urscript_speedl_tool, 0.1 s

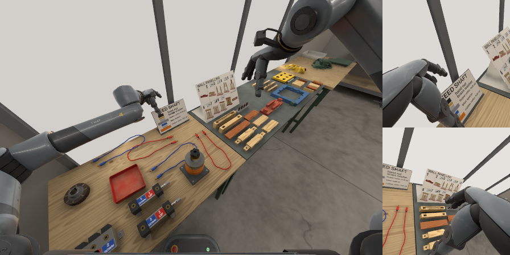R 213 212 420, 0 100 0, 0 0 100, 96, tips 17 -13 122, 29 106 123, 6 107 125, -18 107 121. L -176 403 566, 35 90 28, 18 22 -96, 71, tips 17 13 122, 29 -105 123, 6 -44 75, -13 -40 67. Base. Camera 698, 0 71 70, 100 0 0

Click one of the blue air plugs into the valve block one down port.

speedl(in_tool([0.000, 0.000, 0.000, 0.00, 0.00, 0.00]), a=5) # right
rq_move(0) # right
set_thumb([0.000, 0.000, 0.000]) # right
set_index([0.000, 0.000, 0.000]) # right
set_middle([0.000, 0.000, 0.000]) # right
set_ring([0.000, 0.000, 0.000]) # right
speedl(in_tool([-0.201, 0.088, 0.305, -0.29, 0.61, -0.29]), a=5) # left
rq_move(67) # left
set_thumb([0.000, 0.000, 0.000]) # left
set_index([0.000, 0.000, 0.000]) # left
set_middle([0.000, 0.000, 0.000]) # left
set_ring([0.000, 0.000, 0.000]) # left
set_base([0.000, 0.000, 0.00])
